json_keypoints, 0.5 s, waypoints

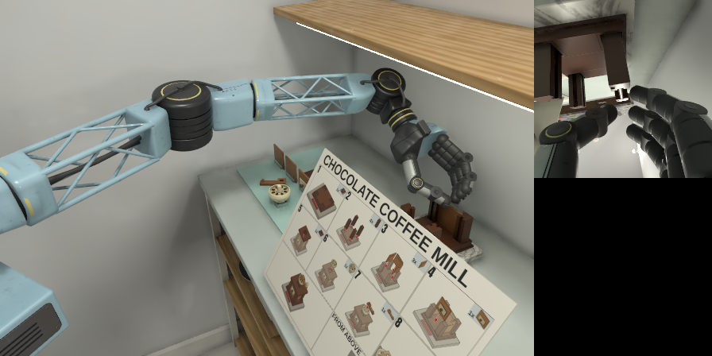R 782 -563 924, -44 -70 -56, 74 -64 21, 14, tips 0 -20 176, 30 17 178, 0 18 178, -30 17 178. Base. Camera -17 -640 1438, 71 47 -52, 51 -85 -8
{"arm": {"points": [835.6, -478.6, 991.0, 769.6, -551.7, 920.5, 795.0, -573.5, 927.6], "thumb": [0.0, -19.9, 175.7], "index": [30.3, 17.5, 178.1], "middle": [0.0, 17.7, 178.4], "ring": [-30.3, 16.6, 177.6]}, "base": [0.0, 0.0, 0.000]}

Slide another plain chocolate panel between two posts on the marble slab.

{"arm": {"points": [788.2, -432.3, 1025.6, 730.5, -511.9, 954.7, 757.1, -531.4, 963.1], "thumb": [0.0, -20.5, 175.8], "index": [30.3, 17.6, 178.1], "middle": [0.0, 17.6, 178.5], "ring": [-30.3, 17.0, 177.8]}, "base": [-0.2, 0.0, 0.000]}
